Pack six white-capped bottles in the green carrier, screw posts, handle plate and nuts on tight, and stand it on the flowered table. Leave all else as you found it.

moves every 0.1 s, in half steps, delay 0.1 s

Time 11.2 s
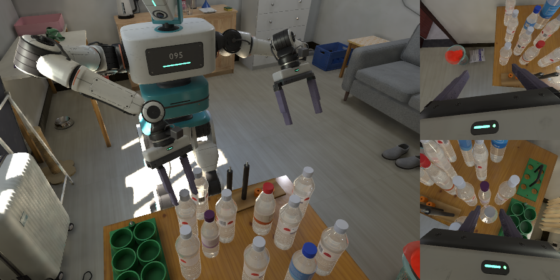C538 R477652371528587460419500442056e393556404 L577625433528582450413500451128e591602527

R500500500500500500460
R500500500500500500460
R500500500500500500460
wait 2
R500500500500500500465
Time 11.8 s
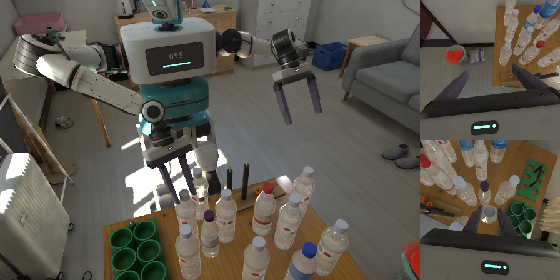C538 R477652371528587460419500441035e393556404 L577625433528582450413500451128e591602527

hold
R499484502e490500502
R497462501e480500503
R484440496500504500500e465490511 L500500500
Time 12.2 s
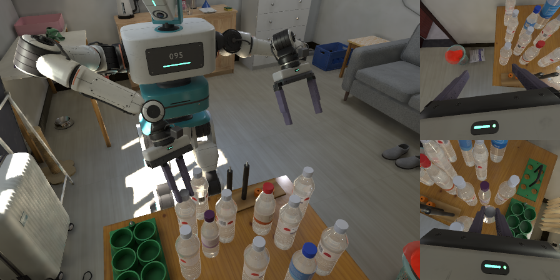C538 R477651371528587461419500442029e392556404 L577625433528582450413500451128e591602527

R462430496500510500500
R437442492498516499500
R415464489498522499500
R403484487500524500500
